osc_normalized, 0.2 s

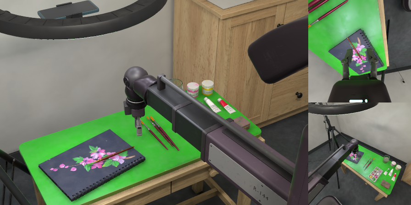R 743 83 717, -1 -1 -100, -94 33 0, 34. Camera -369 629 1690, 72 -39 -57, -48 -87 -1

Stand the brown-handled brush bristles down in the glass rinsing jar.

[0.126, 0.029, 0.000, 0.007, -0.010, 0.229, 0.16]
